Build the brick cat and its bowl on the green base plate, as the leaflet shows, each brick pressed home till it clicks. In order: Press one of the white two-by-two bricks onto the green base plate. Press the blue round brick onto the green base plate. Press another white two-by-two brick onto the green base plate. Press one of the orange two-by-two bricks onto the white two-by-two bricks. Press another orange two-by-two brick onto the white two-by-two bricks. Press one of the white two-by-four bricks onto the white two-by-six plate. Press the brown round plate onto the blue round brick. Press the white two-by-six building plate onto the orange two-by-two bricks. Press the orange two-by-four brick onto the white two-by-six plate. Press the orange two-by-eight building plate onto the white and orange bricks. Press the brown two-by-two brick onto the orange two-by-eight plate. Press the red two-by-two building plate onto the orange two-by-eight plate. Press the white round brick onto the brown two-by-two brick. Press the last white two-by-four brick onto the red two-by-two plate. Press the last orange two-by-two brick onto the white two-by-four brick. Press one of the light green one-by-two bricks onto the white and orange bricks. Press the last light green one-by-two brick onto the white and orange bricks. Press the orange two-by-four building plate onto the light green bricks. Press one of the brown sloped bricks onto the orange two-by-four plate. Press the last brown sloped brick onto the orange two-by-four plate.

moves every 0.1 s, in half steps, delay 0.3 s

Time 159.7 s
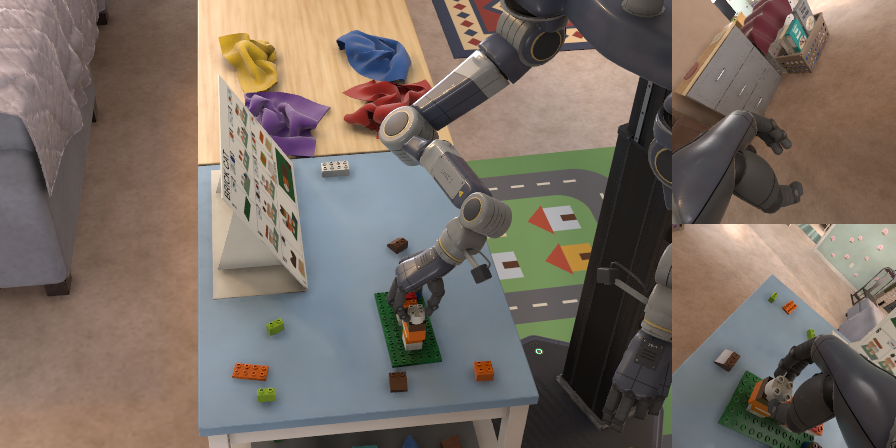C542 R530811544500600500401500489025t515525624i524565625m507566625r490543556l478542550e530769621 L603789472500600500553500585043t515482624i523425625m507424625r490459566l479461560e657794531

R501478503t500494500r501497504l501498505e491484492
R501464503r500499505l501499504e487478490
R501462503r500499503l501498504
R501468503i500501500r500501504l501499504
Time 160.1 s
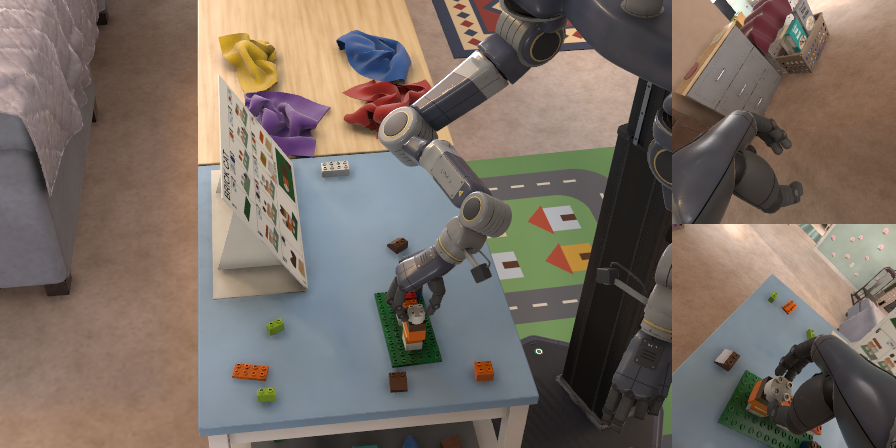C542 R530810544500600500401500489034t514521624i524571625m507571625r490543556l478541551e530769620 L603789472500600500553500585043t515482624i523425625m507424625r490459566l479461560e658794531

R501482503l501499504
Rr500501503l500501503
Rr500500502l500500502
Rl500500501
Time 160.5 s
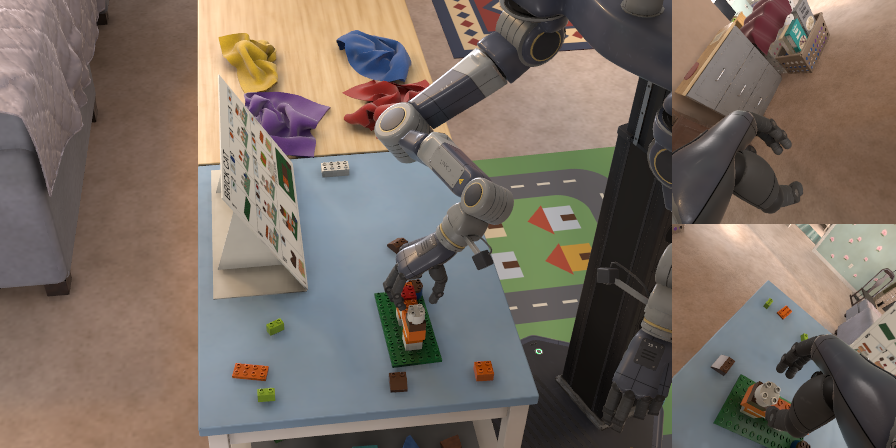C542 R530802544500600500401500488043t514517624i524575625m507576625r490541562l479539557e528766619 L603789472500600500553500585043t515482624i523425625m507424625r490459566l479461560e657793531

Rr500499501
R501500503r500499501e513518498
Re529538498
Rr500499501e538544499
Re539542497
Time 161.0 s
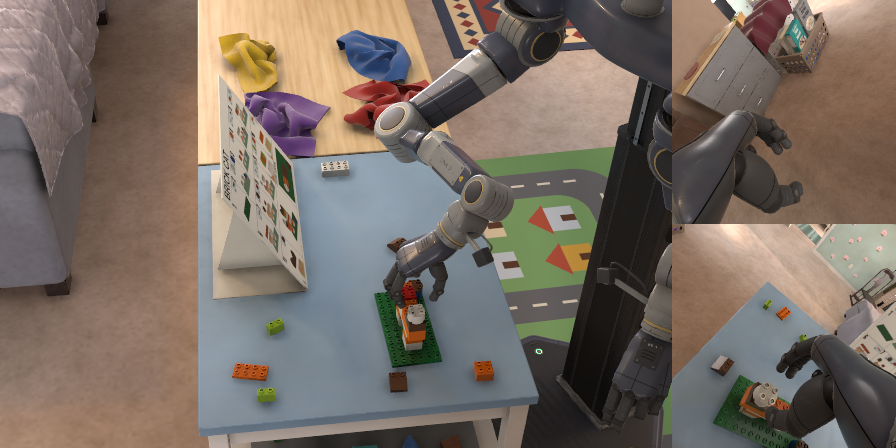C542 R530802544500600500401500488044t514517624i524576625m507576625r490541565l479539559e528766619 L603789472500600500553500585043t515482624i523425625m507424625r490459566l479461560e657793531

Re534534497
hold
hold
hold
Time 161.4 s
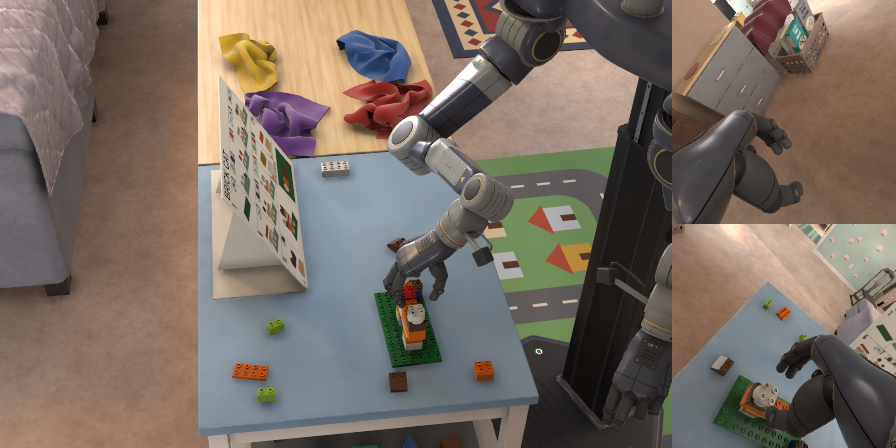C542 R530801544500600500401500488044t514517624i524576625m507576625r490540566l479539559e536775619 L603789472500600500553500585043t515482624i523425625m507424625r490459566l479461560e658794530

R495496520500494500500 L495500513500512500500e493500496
R489492542500486500500 L486498524500526500500e482506503
R481500572500478500500 L476508537499542502500e465514521
R477512595500472500500 L469522549499554502500e451518536
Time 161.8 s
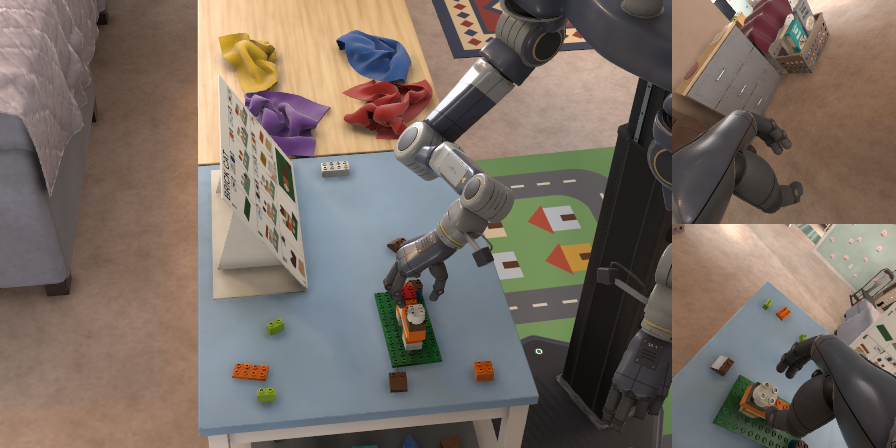C542 R530801544500600500401500488044t515517624i524576625m507576625r490540566l479539559e537777621 L603789472500600500554500584043t515482624i523425625m507424625r490459566l479461560e657794531

R477516598498470499500e540536623 L467528553500558500500e452516535
R478514594500470500500e556532614 L470528547498556499500e462508526
R476514588502472501500e556516607 L472528544500554500500e473504519
R477514586500472500500e550500605 L472528544500552500500e482502511
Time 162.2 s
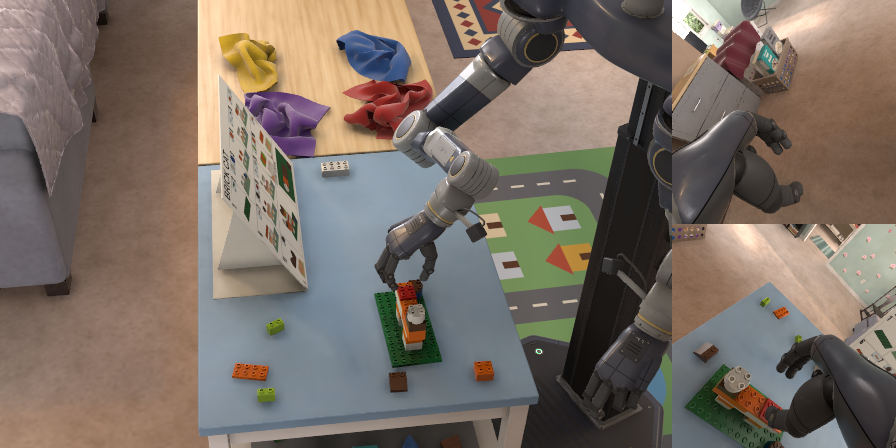C542 R526802558500600500404500473044t515517624i524576625m507576625r490540566l479539559e539782637 L598791479499600500576500565043t515482624i523425625m507424625r490459566l479461560e649797536

R476514588500472500500e528470618 L471528546500554500500
R473516598500470500500e524444630 L469530549500558500500
R473518605500470500500e538434629 L465530552500560500500
R475518606500470500500e541416621 L465530552500560500500
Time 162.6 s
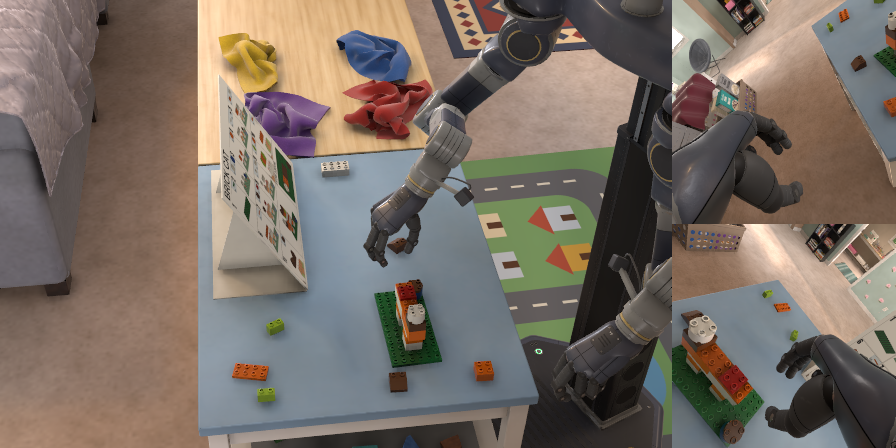C542 R521805580500600499414500449044t515517624i524576625m507576625r490540566l479539559e552784670 L590797490500600500597500523043t515482624i523425625m507424625r490459566l479461560e642798543

R475518606500468500500e538402606 L467532553500562500500
R474518603501468498500e536402588 L468532551501562503500
R473516602500468500500e532404568 L466532550501562503500
R473516602498466499500e528412551 L465532552500562500500
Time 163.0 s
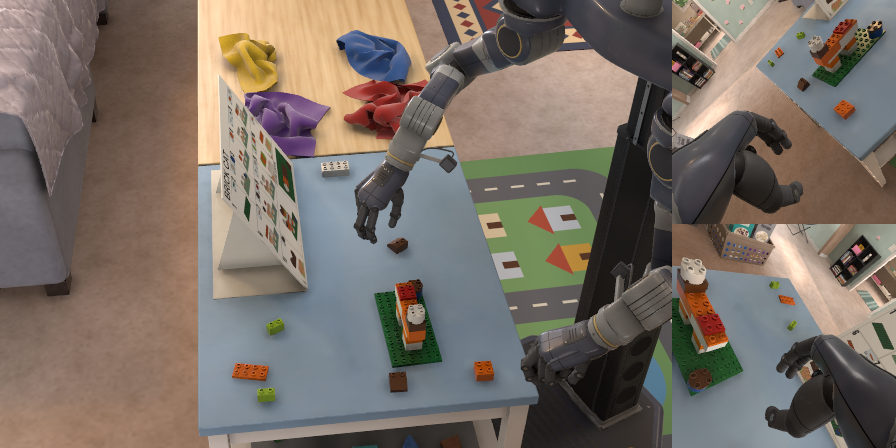C542 R516808599500600500427500432044t515517624i524576625m507576625r490540566l479539559e559771691 L583803500501600500598499482043t515482624i523425625m507424625r490459566l479461560e642798542

R473518602498468499500 L466532550500560500500
R474516600500468500500 L466532550500560500500e500484433
R474516600500466500500 L465530552500562500500e491480428
R475516599500466500500 L466532550501562503500e477478429
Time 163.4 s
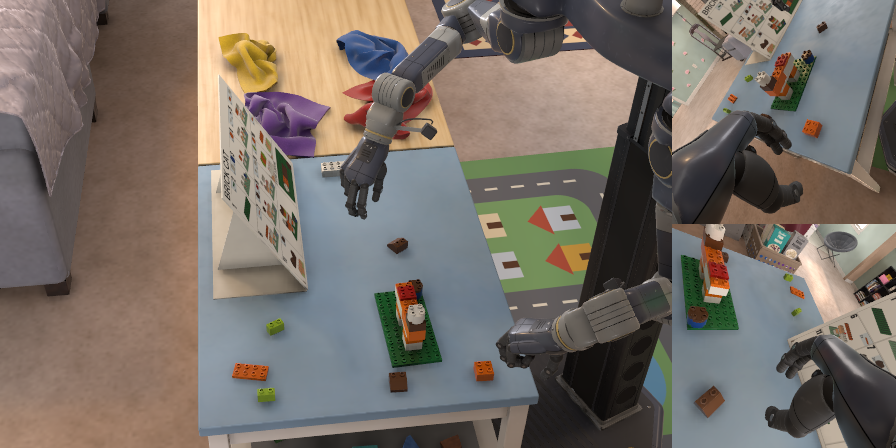C542 R510811622500600500446500416044t515517624i524576625m507576625r490540566l479539559e568751707 L576810511500600500578500438043t515482624i523425625m507424625r490459566l479461560e644797534

R475516599499466502500 L466534550501560503500
R475516599499466502500 L470538547500554500500
R476518600500466500500 L475538539500544500500
R475520601502466501500e458496492 L485536521502528501500
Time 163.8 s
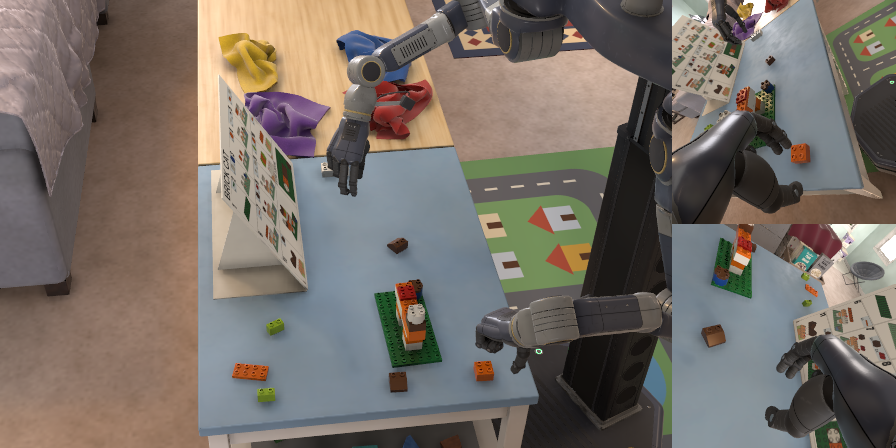C542 R503815645500600500468500405044t515517624i524576625m507576625r490540566l479539559e572747710 L567817522500600500541500409043t515482624i523425625m507424625r490459566l479461560e641793519

R476522597502466501500e448500486 L495530509501512503500
R477528586502470501500e447504480
R483534569503478499500 L502504501500500500500
R491536539503488499500
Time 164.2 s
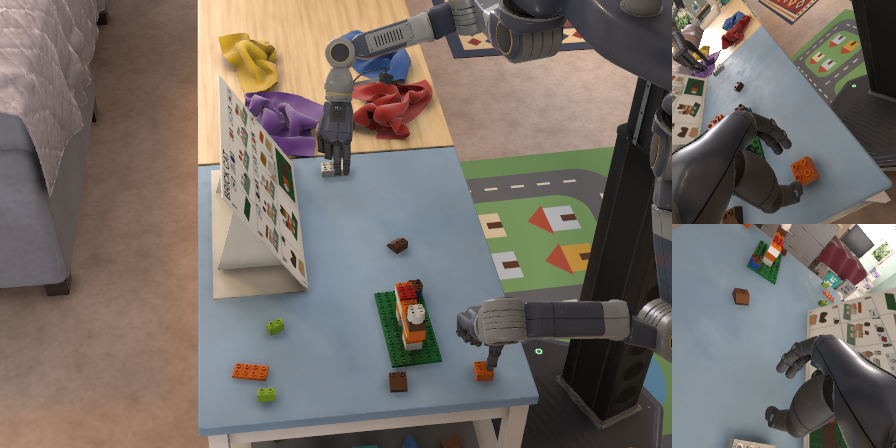C542 R497819667500600499494499400044t515517624i524576625m507576625r490540566l479539559e568749708 L562825530501600500508500400043t515482624i523425625m507424625r490459566l479461560e633790511

R498530515502494501500 L503502499
R502516504
hold
hold
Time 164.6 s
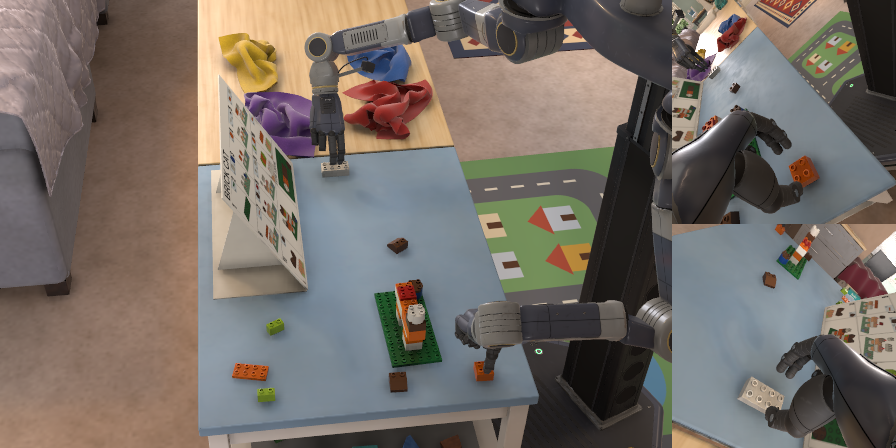C542 R493826682500600499511499401044t515517624i524576625m507576625r490540566l479539559e558752703 L561826531500600500507500400043t515482624i523425625m507424625r490459566l479461560e633790511

hold
hold
hold
L505502499
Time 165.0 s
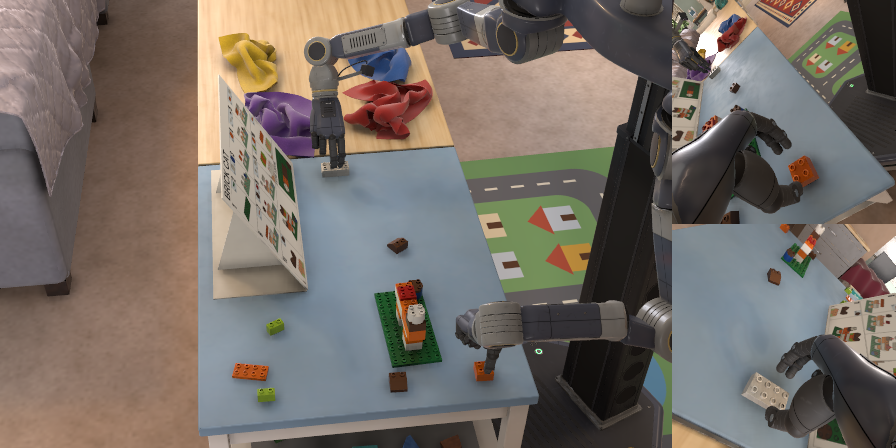C542 R493827682500600500511500401044t515517624i524576625m507576625r490540566l479539559e558752703 L562826531500600500507500400043t515482624i523425625m507424625r490459566l479461560e633790512

R501502498
L504500500
hold
hold
hold
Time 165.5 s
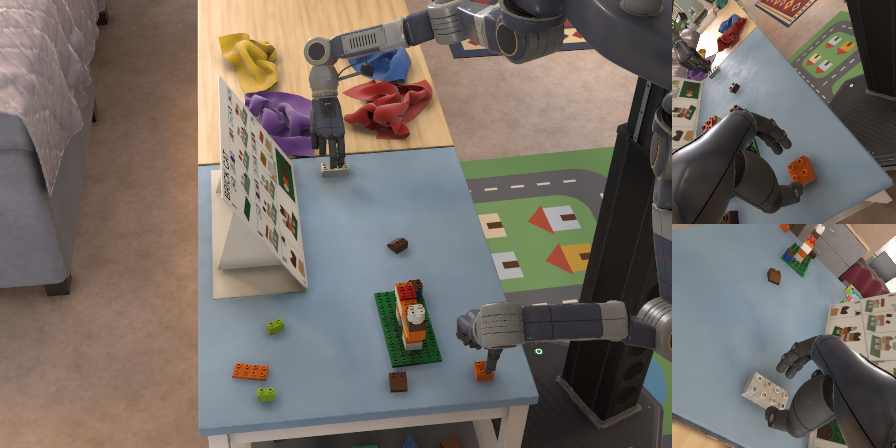C542 R493827682500600500511500401044t515517624i524576625m507576625r490540566l479539559e558752703 L562826531500600500507500400043t515482624i523425625m507424625r490459566l479461560e634790512

R502516501
R502534501
R502538501
R502530501
R503516499500500500500
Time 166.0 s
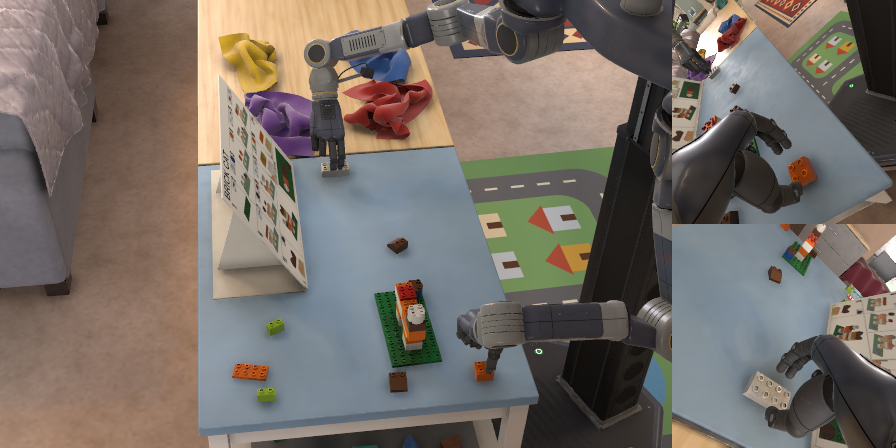C542 R493829682500600500511500401044t515517624i524576625m507576625r490540566l479539559e558753702 L562826531500600500507500400043t515482624i523425625m507424625r490459566l479461560e634790512

R503506499
hold
hold
Rt500504500i500496500m500496500
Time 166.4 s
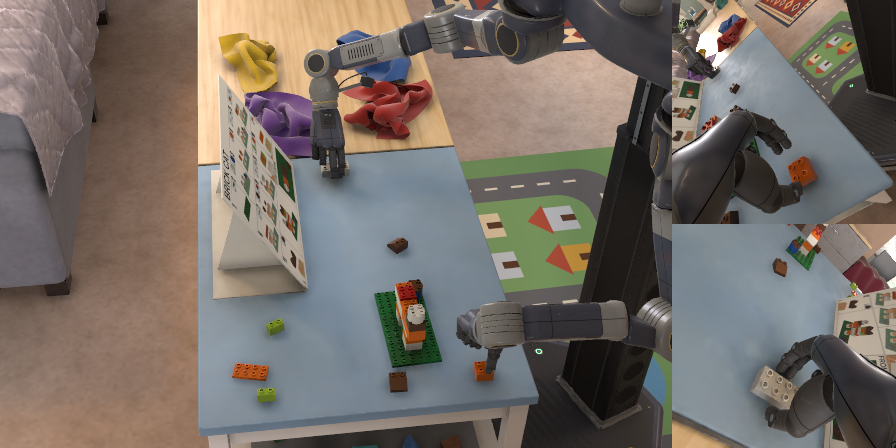C542 R494835682500600500511500401044t515517624i524576625m507576625r490540566l479539559e556756700 L562826531500600500507500400043t515482624i523425625m507424625r490459566l479461560e634790512

Rt500505500m500495500
Ri500496500
Rt500504500i500496500m500495500
Rt500503500i500496500m500496500
Rt500503500i500496500m500495500
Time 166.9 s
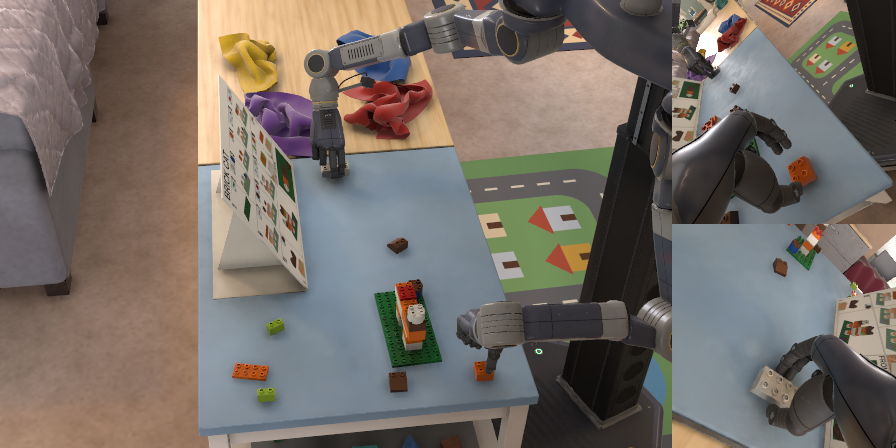C542 R493835682500600500511500401036t515521624i524572625m507572625r490540566l479539559e556756700 L562826531500600500507500400043t515482624i523425625m507424625r490459566l479461560e634790512

Rt500504500i500496500m500495500
Rt500499500i500496500m499500500
Rt501506499i500498500m500497499
Rt502521494i499492497m499491496r500500498l500501498
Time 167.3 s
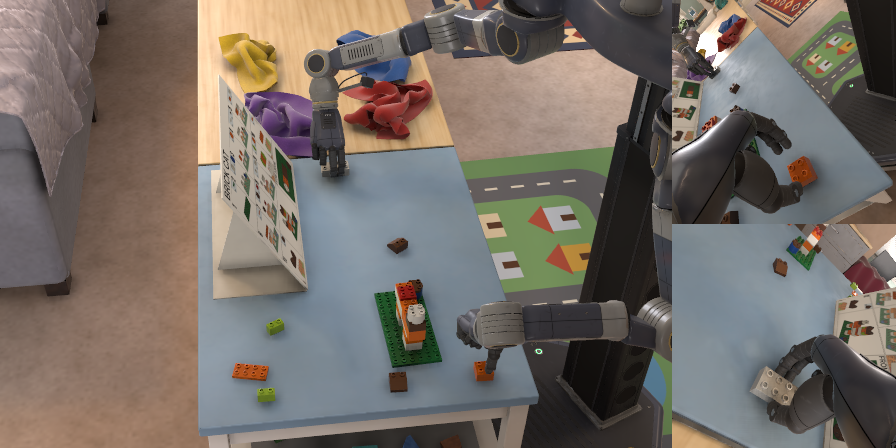C542 R494835682500600500511500401029t515523624i524568625m507567625r490540566l479539559e556756700 L562826531500600500507500400043t515482624i523425625m507424625r490459566l479461560e634790512

Rt504535487i498486495m499484493r500500497l501500497
Rt504537485i498483494m499483492r500500497l501501497
R501498498500502500500i498482494m500482492r500500497l501501498
R505482487500506500500r500500497l501500498e513486514
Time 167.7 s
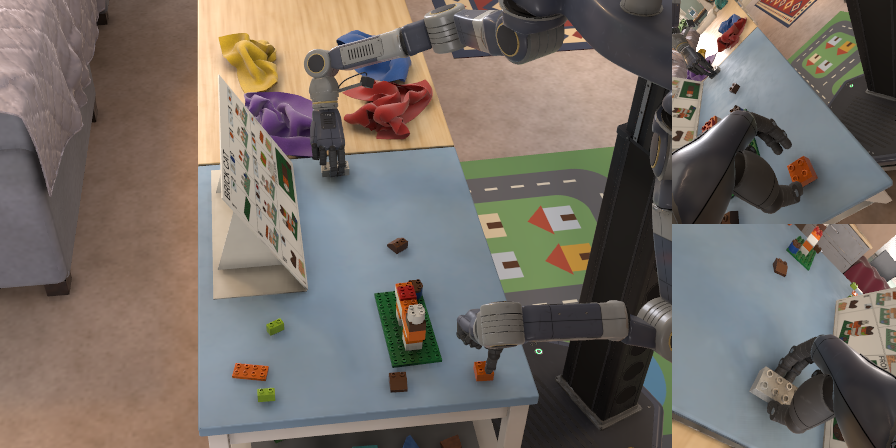C542 R493835682500600500511500401027t515525624i524567625m506567625r490540565l478539558e556756700 L562826531500600500507500400043t515482624i523425625m507424625r490459566l479461560e634790512

R510464471500510500500i497482494r500500497l500500498
R515442455500518500500r500500497l500500498
R518426441498522499500e550474529 L503502499
R522420434498524499500r500501497l500501498e547468527
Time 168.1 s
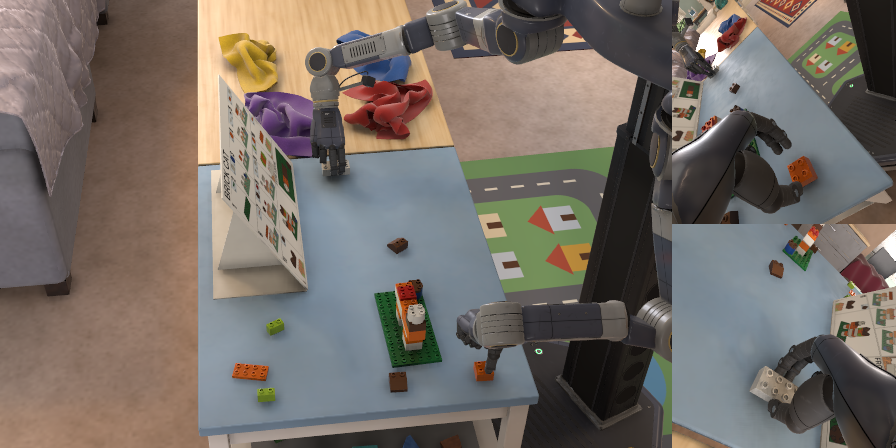C542 R494832680500600500508500400025t515526624i525566625m507566625r490540561l479540555e558755701 L562826531500600500507500400043t515482624i523425625m507424625r490459566l479461560e634790512

R522424430500526500500e542470522
R522436423500530500500e536474518
R525448413498532499500r499501499l500501498e529478514
R529464406498534499500e520482509
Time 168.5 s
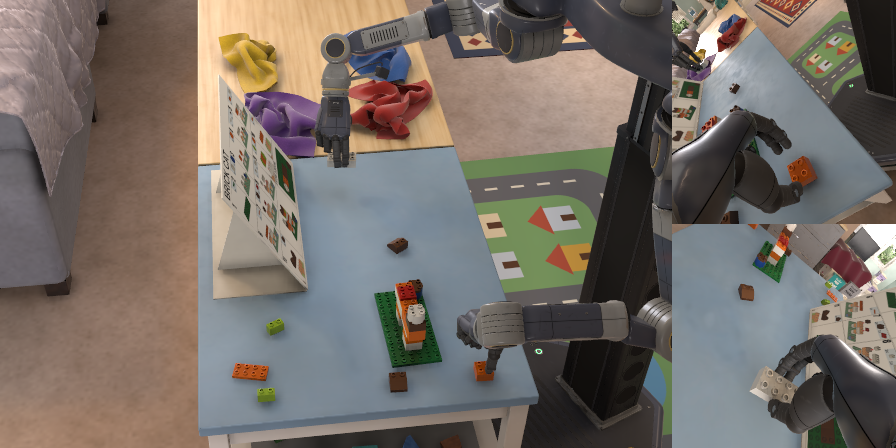C542 R498815667500600500491500400025t515526624i524566625m507566625r490540558l479541553e568750707 L562826530500600500507500400043t515482624i523425625m507424625r490459566l479461560e634790512

R530478402498538499500e506480506
R530490402500540500500r500501499e491480504
R531498400500538500500e472484500
R531502400497536501500e458502489
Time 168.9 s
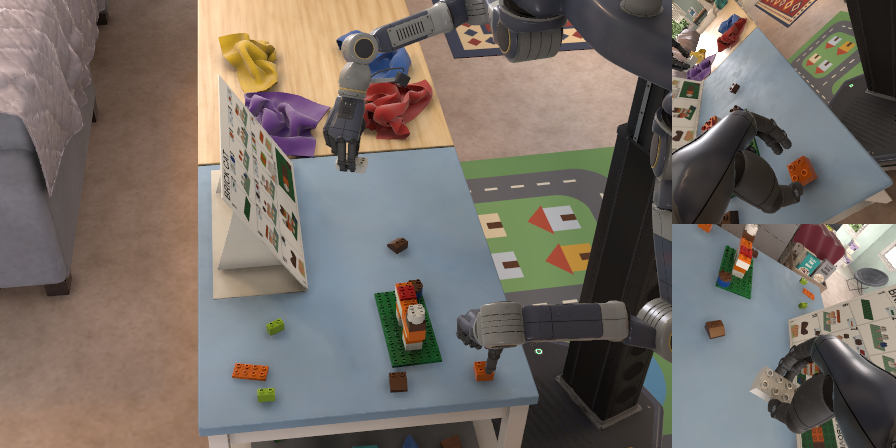C542 R503805647501600501466501406025t515526624i524566625m507566625r490541557l478542551e574745711 L562826530500600500507500400043t515482624i523425625m507424625r490459566l479461560e634790512

R531502400497536501500e451534476
R531502400498538499500e449572461
R528500401500540500500
R527498402499540502500
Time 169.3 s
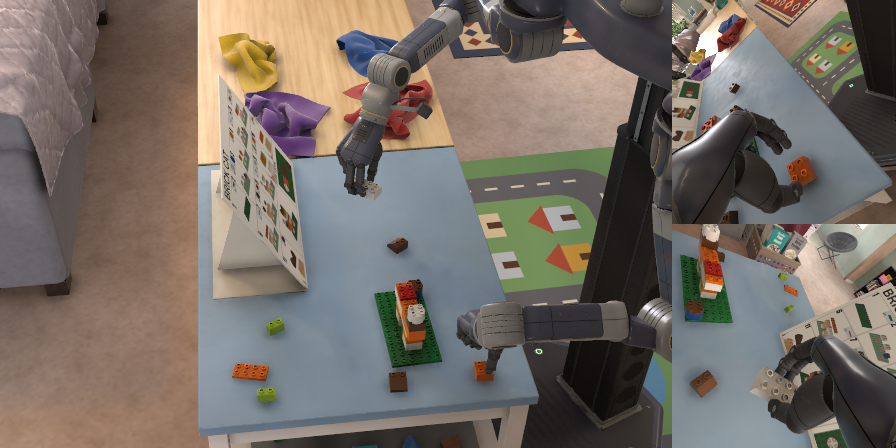C542 R510805624501600501441501419025t515526624i524566625m507566625r490542556l478542551e569743710 L562826530500600500507500400043t515482624i523425625m507424625r490459566l479461560e634790512

R528500401499540502500
R528502401502540501500
R526502400502540501500
R526502404500538500500
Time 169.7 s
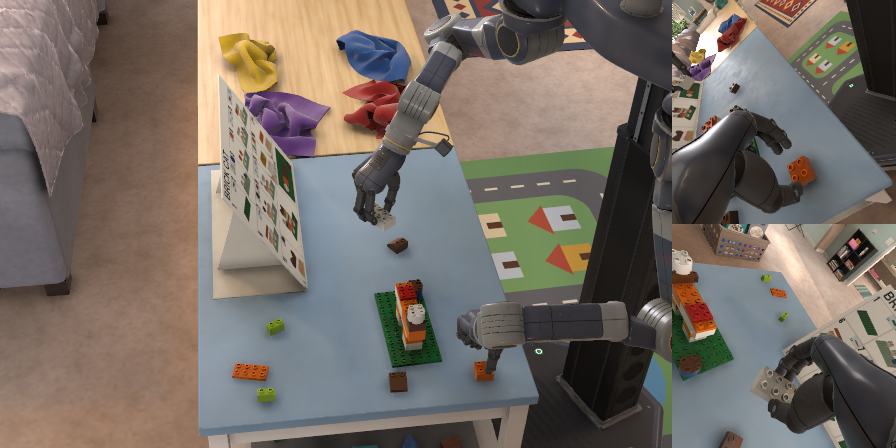C542 R516804602501600499420500440025t515526624i524566625m507566625r490542556l478542551e557762697 L562826530500600500507500400043t515482624i523425625m507424625r490459566l479461560e634790512

R528504412500534500500
R528510417502532501500e485532366
R527518418502532501500e492520375
R522526439500524500500e495508414
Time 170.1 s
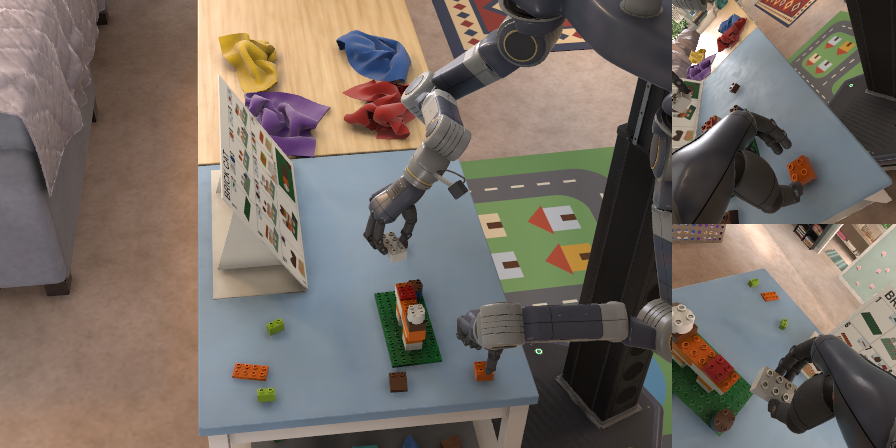C542 R522804580501600500406501466025t515526624i524566625m507566625r490542556l478542551e544779667 L562826530500600500507500400043t515482624i523425625m507424625r490459566l479461560e634790512

R512532468499510502500e501504463
R503524490499502502500
hold
R502504504
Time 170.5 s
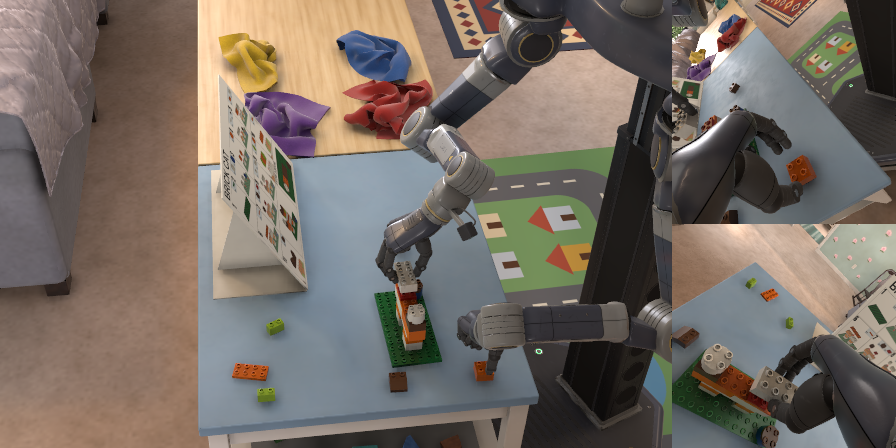C542 R526808564501600501401501486025t515526624i524566625m507566625r490542556l478542551e542784642 L562827530500600500507500400043t515482624i523425625m507424625r490459566l479461560e634790512

hold
hold
hold
hold
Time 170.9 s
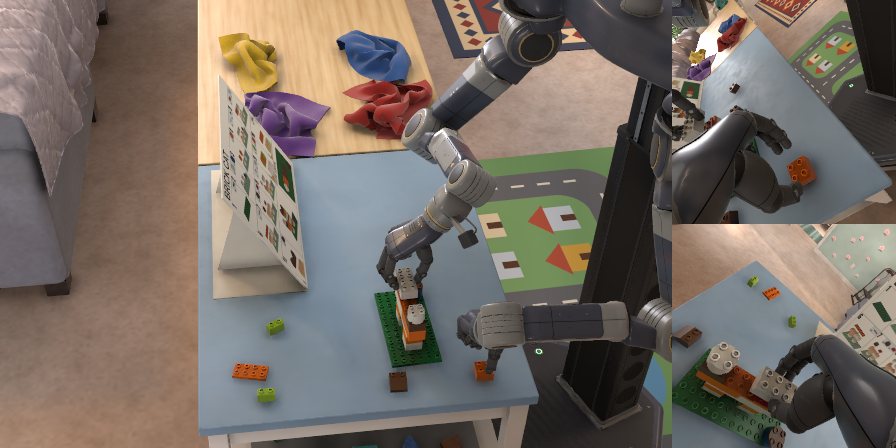C542 R527810564500600500401500486025t515526624i524566625m507566625r490542556l478542551e543785642 L562826530500600500507500400043t515482624i523425625m507424625r490459566l479461560e634790512

R500500504
hold
hold
R501504503t505535485r500501500
R502510504
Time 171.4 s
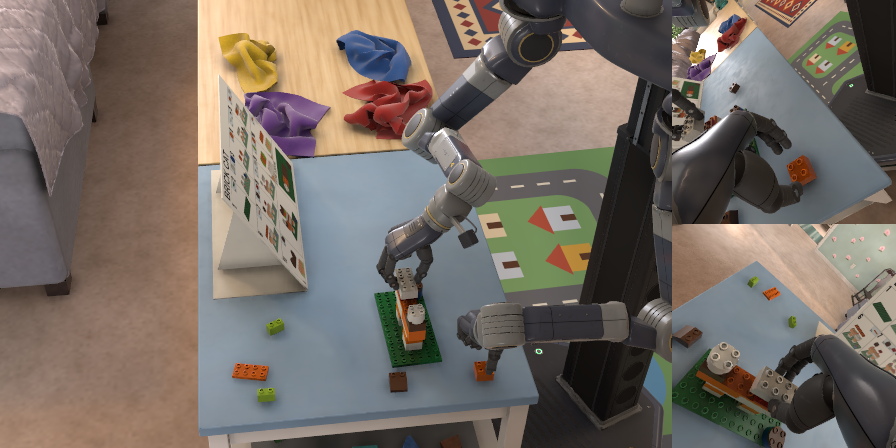C542 R527810564500600500401500486025t515526624i524566625m507566625r490542556l478542551e543785642 L562826530500600500507500400043t515482624i523425625m507424625r490459566l479461560e634790512

R505516503
R503516502500502500500
R501514503
hold
hold
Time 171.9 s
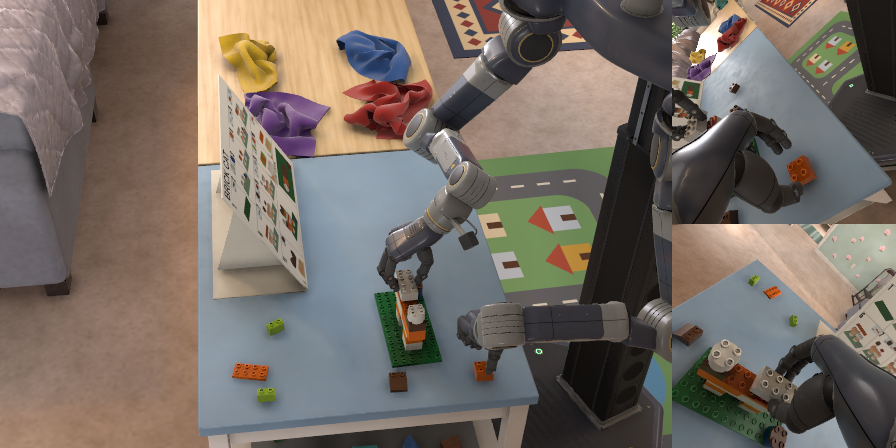C542 R527812564500600500401500486025t516526624i524567625m507566625r490543556l478542551e544785642 L562826530500600500507500400043t515482624i523425625m507424625r490459566l479461560e634790512

hold
R501504505498498499500
R501510505
R501514503500500500500
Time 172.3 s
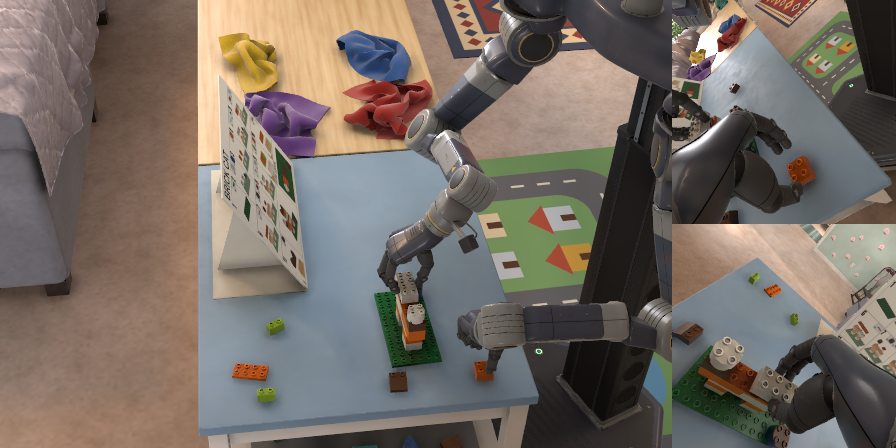C542 R527813564500600500401500486025t515526624i524566625m507566625r490543556l478542551e545786642 L562826530500600500507500400043t515482624i523425625m507424625r490459566l479461560e634790512

R501518503
R501520503
hold
hold
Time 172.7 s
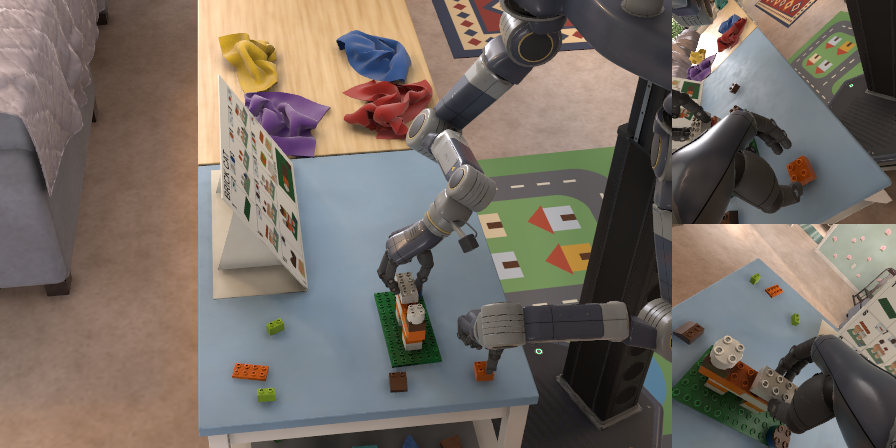C542 R527814564500600499401500486025t516526624i524566625m507566625r490543556l478542551e545786643 L562826530500600500507500400043t515482624i523425625m507424625r490459566l479461560e634790512

L497520501
L497536501
L497538501
R502516504 L497532501
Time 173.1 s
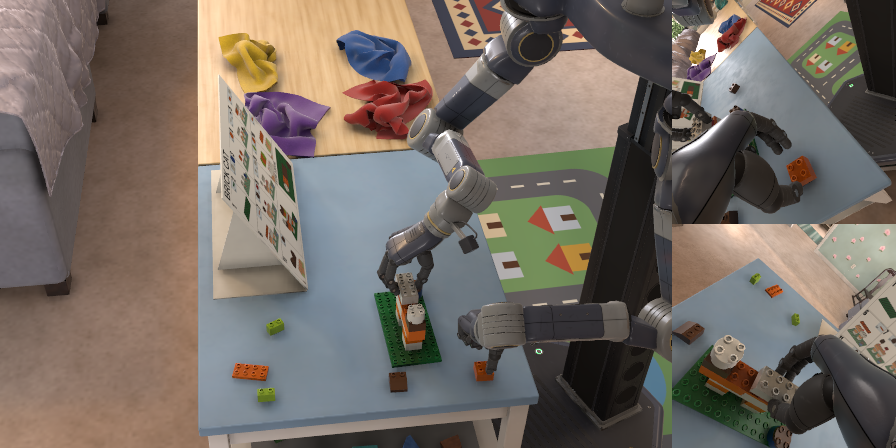C542 R527814564500600499401500486025t515526624i524566625m507566624r490543556l478542551e546786644 L562827530500600500507500400043t515482624i523425625m507424625r490459566l479461560e634790512

L499520502
hold
hold
hold
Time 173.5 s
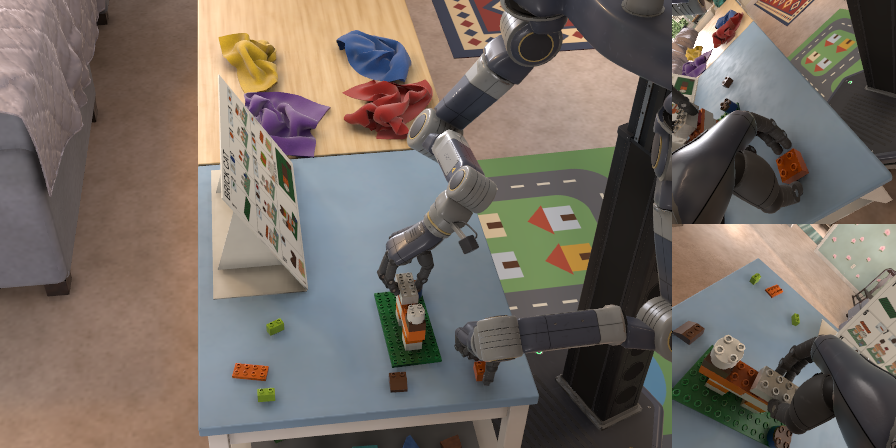C542 R527814564500600499401499486025t515526624i524566625m507566624r490543556l478542551e546786644 L562834530500600500507500400043t515482624i523425625m507424625r490459566l479461560e634791513

hold
hold
L498500503
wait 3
Rt502519495i499491498m499491498 Lt500496500i500505500m500505500
